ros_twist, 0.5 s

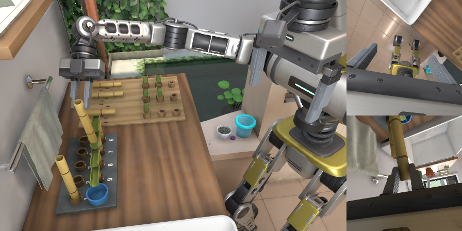R 640 -309 299, 41 56 -72, -81 59 0, 22. L 388 109 480, 0 0 -100, 0 -100 0, 110. Base. Camera 737 333 748, -40 -66 -64, -85 53 -2

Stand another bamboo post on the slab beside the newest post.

right_twist: {linear: {x: 0.113, y: 0.006, z: -0.130}, angular: {x: 0.18, y: -0.18, z: -0.65}}
right_gripper: {position: 0.010}
left_twist: {linear: {x: 0.000, y: 0.000, z: 0.000}, angular: {x: 0.00, y: 0.00, z: 0.00}}
left_gripper: {position: 0.110}
cmd_vel: {linear: {x: 0.000, y: 0.000}, angular: {z: 0.000}}
